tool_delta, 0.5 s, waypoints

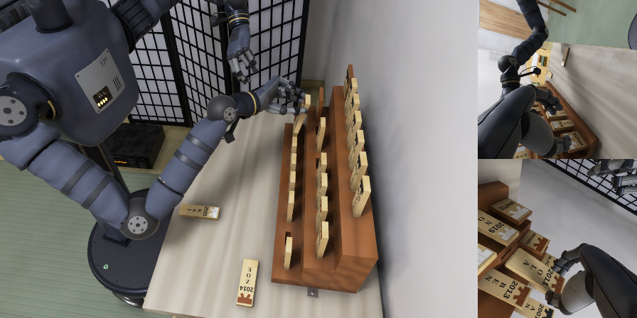R 136 554 658, 97 21 -12, 12 1 99, 30, tips 15 24 124, 23 69 125, 6 69 125, -10 42 56, -22 41 51. L 5 588 848, 48 84 -24, 45 0 89, 44, tips 15 -17 124, 24 -76 125, 7 -76 125, -9 -40 66, -21 -39 59. Base. Camera 1585, -4 76 65, 100 5 0

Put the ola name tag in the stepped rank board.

R509531552501477501485t503530490i498485496m500485495r499500500l501500500 L500500500500500500500t500500500i500500500m500500500r500500499l500500500 B500500500
